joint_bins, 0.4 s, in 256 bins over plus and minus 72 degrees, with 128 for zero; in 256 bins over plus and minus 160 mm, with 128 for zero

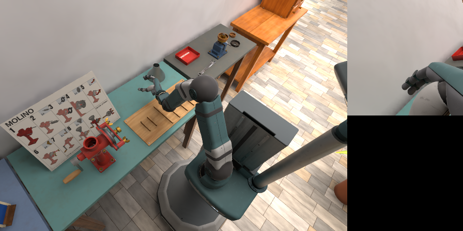R joints 103 30 125 -54 71, -43 -609 112, 39 -86 -35, -88 -45 14, 68, tips 15 5 124, 21 88 126, 4 88 125. Torso joints 472. Base. Camera 426 3 944, -44 -34 -83, -70 71 9

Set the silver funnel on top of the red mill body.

133 143 114 123 146 180 128 128 128 128 128 128 128 128 128 128 128 128 128
